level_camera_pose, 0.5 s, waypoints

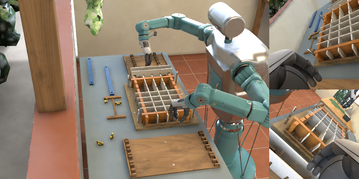R 98 1038 1819, 0 100 0, 17 0 -99, 19, tips 15 30 125, 24 64 125, 6 64 126. L 219 964 1180, 0 100 0, 76 0 -65, 16, tips 15 -31 124, 23 -62 126, 6 -62 126. Base. Camera 1933, 1 56 83, 100 -2 0
R524760705500600500517500401019t500500500i500500500m500500500 L555741545500600500576500435016t500500500i500500500m500500500 B500500500

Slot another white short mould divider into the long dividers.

R524765705500600500517500401019t500501500
